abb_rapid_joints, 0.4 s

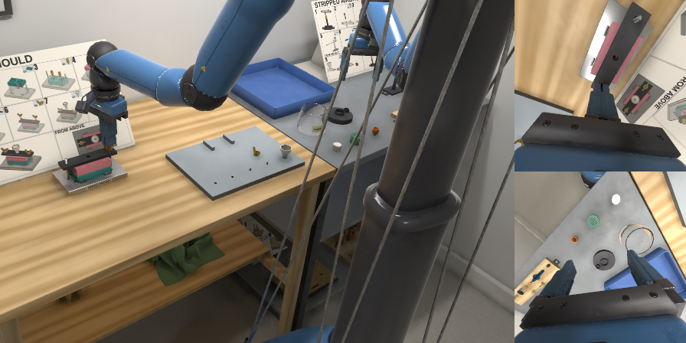R joints 15 12 99 0 -111 2, 485 -325 198, 0 0 -100, 30 96 0, 94. L joints 25 20 68 0 -89 -87, 513 419 96, 0 0 -100, 88 48 0, 3. Torso joints 845. Base. Camera -693 681 844, 71 -42 -56, -45 -89 10
T_ROB_R: MoveAbsJ [15.2,11.8,99.3,0.3,-111.1,2.1], vmax, fine, tool0;
T_ROB_R: g_MoveTo 94.0;
T_ROB_L: MoveAbsJ [25.1,20.5,68.4,0.0,-88.9,-86.7], vmax, fine, tool0;
T_ROB_L: g_MoveTo 2.5;
Set_torso [845.0];
Set_base [0.0,0.0,0.0];

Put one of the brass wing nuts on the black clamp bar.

T_ROB_R: MoveAbsJ [15.1,11.8,99.2,0.2,-111.1,2.2], vmax, fine, tool0;
T_ROB_L: MoveAbsJ [25.0,20.5,68.2,-0.4,-88.6,-136.5], vmax, fine, tool0;
T_ROB_L: g_MoveTo 0.0;
